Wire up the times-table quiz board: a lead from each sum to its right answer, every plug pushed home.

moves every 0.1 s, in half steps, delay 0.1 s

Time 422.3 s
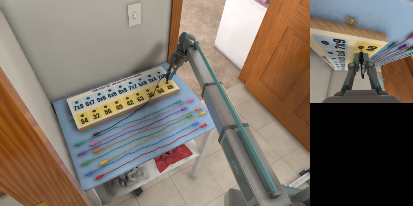C551 R524738491461582458573500431011e551690490

R500512500
R500512500
hold
hold
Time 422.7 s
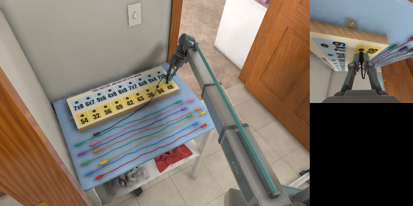C551 R524740491460582458573500431011e552692491

hold
hold
R500508500
R500516500
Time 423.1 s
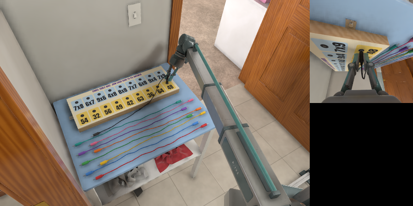C551 R524740491461582458573500431011e552692491

R500522500
R500526500
R500528500
R500526500
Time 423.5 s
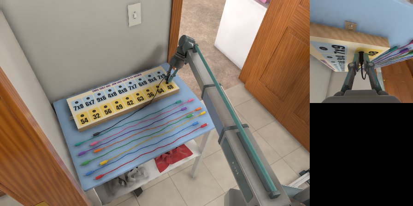C551 R524742491460581458573500431011e552694491

R500528500
R500526500
R500516500
R500506500
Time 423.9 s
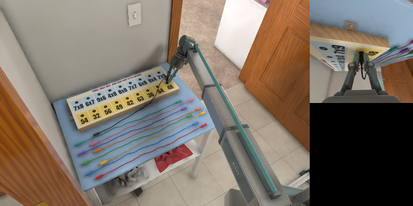C551 R524742491459581457573500431011e552695491

R500502500
R500500500
hold
R500500500
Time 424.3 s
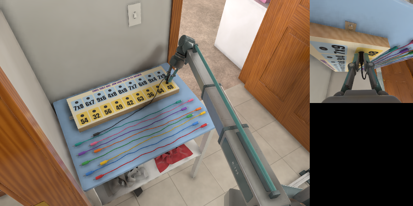C551 R524742491460582458573500431011e552694491

hold
hold
R500500500502500499510
hold
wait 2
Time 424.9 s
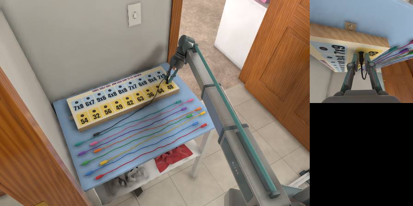C551 R525742491461582458573500431016e552694490

R503490505
R510474512502502499500
R516456514507502493500
R515442509516506485500
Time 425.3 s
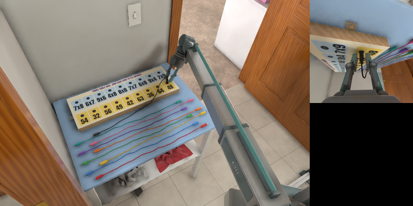C551 R525741492461582459573500431022e552692491

R512436500524506475500
R505436490529508472500
R501440483530508469500
R499442477530508469500
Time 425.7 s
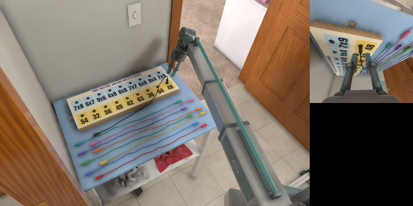C551 R527730493470591471570500428022e549678485

R499450472529508467500
R499458465529508467500
R500474455529508467500
R499484446529508467500
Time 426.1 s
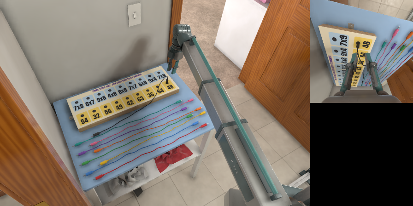C551 R527721489486598487567500425022e540667470

R500494441529508467500
R501498438528508466500
R499504439528508466500
R498512442525510465500
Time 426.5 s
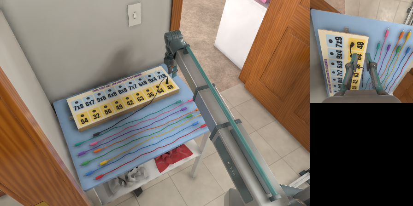C551 R527719478508599507562500422022e531665451

R499522446525510465500
R499532451525508465500
R499538453525508465500
R497542454525508465500
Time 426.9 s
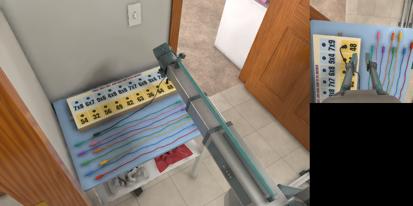C551 R527722468530593521558500418022e521671434

R498544456524508463500
R498544456524508463500
R498546459522508464500
R498548463522508464500
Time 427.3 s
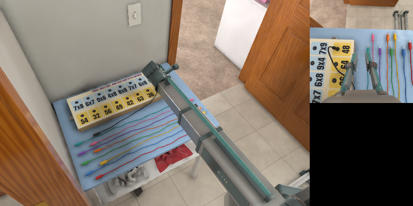C551 R527729460551580532553500415022e511684421

R498552471521508465500
R497554476518508469500
R496552483514506477500
R497548488508502486500
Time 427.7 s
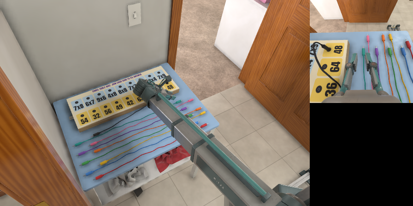C551 R526737455566565538550500413022e502700412

R499536491
R501522494
hold
hold
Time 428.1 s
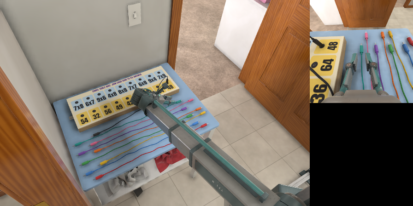C551 R526745453572557540548500412022e500709410

hold
R513506509
R528514518500502500500
R543522527
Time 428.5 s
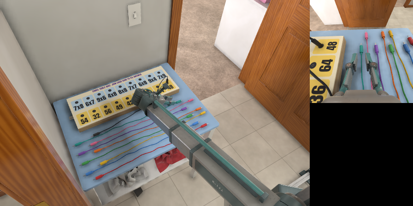C551 R527746453572557540548500413022e500709411

R548528531
R539528525
R524526515
R512518507
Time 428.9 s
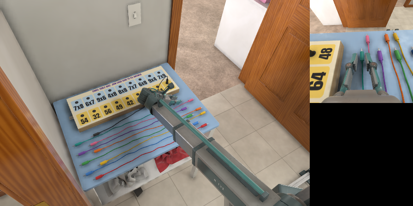C551 R535751458572557539548500412022e506713415

R504512502
R500508500
hold
hold
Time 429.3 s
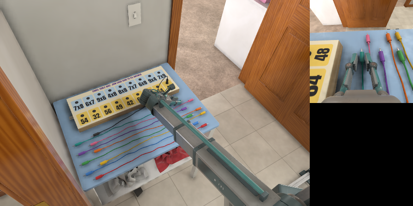C551 R536753459572557539548500412022e508715416

R500500500500500500478
hold
hold
hold
hold
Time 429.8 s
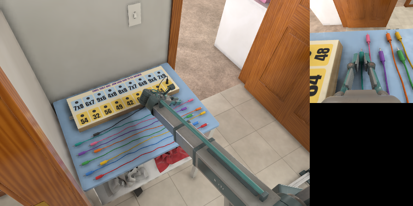C551 R535753459572557539548500412012e508715416

hold
hold
hold
R500480500498500504500
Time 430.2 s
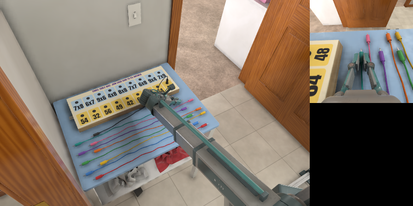C551 R535753459572557539548500412011e508715416

R500460500495498508500
R498438504490496518500
R497428507485492529500
R495422510479492535500
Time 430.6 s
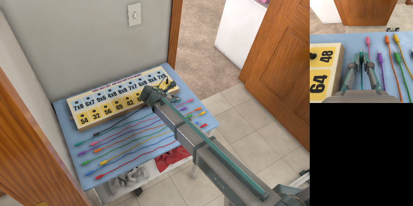C551 R535749459570560538548500412011e509708416

R495420510478490536500
R492420510476490537500
R493422512476490537500
R491424513476490537500
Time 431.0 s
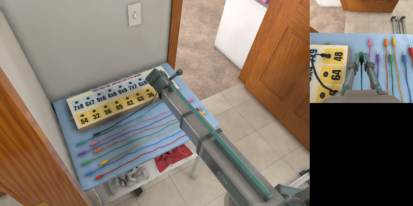C551 R534733460552579532553499415011e517687420

R488426515476490537500
R481430519475490535500
R476436525475490535500
R468444532473492536500
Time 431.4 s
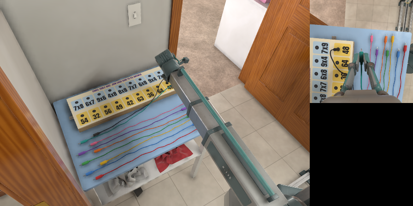C551 R533722462533591523558500418011e525669428

R460450537472492534500
R454458543472490534500
R450470544472490534500
R447484548472490534500
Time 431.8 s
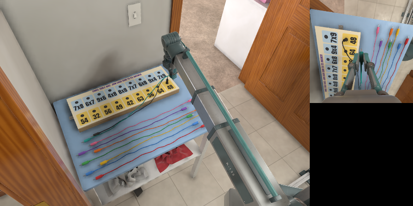C551 R526711469509599507563500422011e529658442

R446496549471490533500
R446512546471490533500
R453524542468490532500
R462542534468492532500
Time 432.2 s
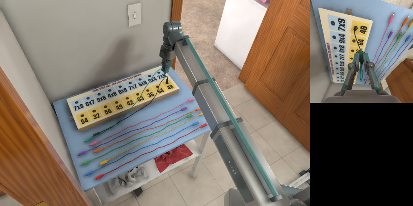C551 R517709476491599492567500426011e530657460

R472558527468492532500
R483570518470492531500
R491578513470492531500
R494582506476492525500
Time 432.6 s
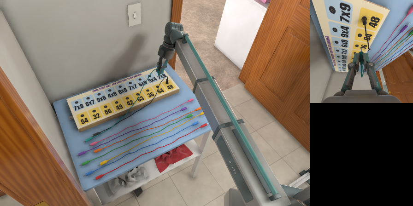C551 R511717482473592472571499430011e534669476

R498584504480494517500
R500572500489496509500
R500554500
R500532500
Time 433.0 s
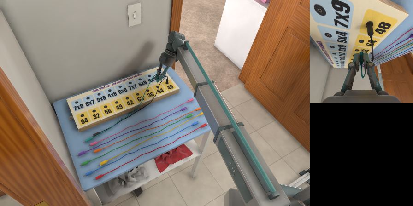C551 R510733484462582457574500433011e538686484

hold
hold
hold
hold
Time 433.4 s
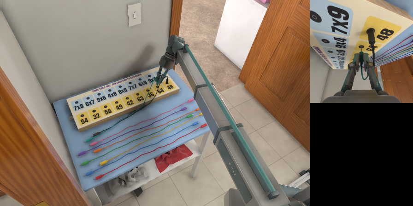C551 R510737484462582457575500434011e538689484

hold
hold
hold
hold
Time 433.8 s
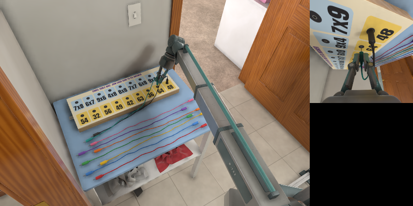C551 R510737484462582457575500434011e538689484

hold
R500504500
R502508499
R502514499
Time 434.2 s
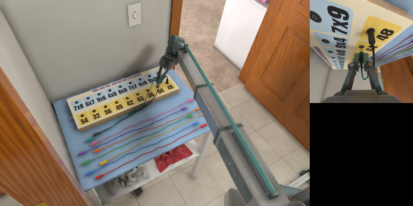C551 R510737484462582457575500434011e538689484

R501516502
R501520502
R500522500
R500524500
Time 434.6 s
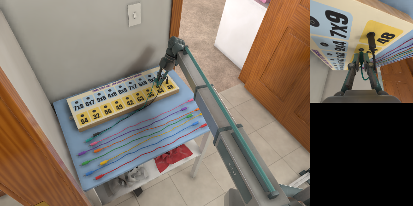C551 R510740484462582457575500433011e538692484

R500526500
R500528500
R500526500
hold
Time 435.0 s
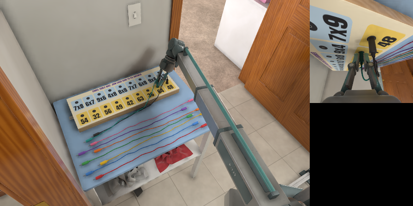C551 R510742484461581457575501433011e539694484

hold
R500514500
R499504498
R499500498
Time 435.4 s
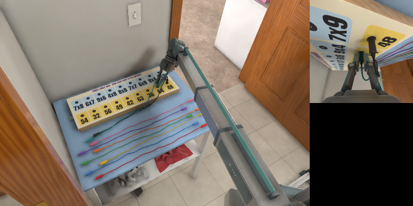C551 R510742484461581457575501434011e539695485

R499498498
hold
R500498500
hold
hold
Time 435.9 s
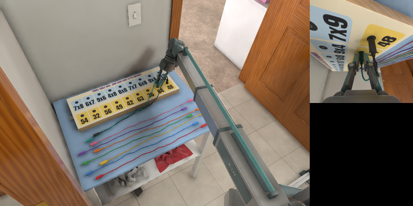C551 R510742484462582457575500433012e538694484

R500498500500500500510
hold
hold
hold
hold
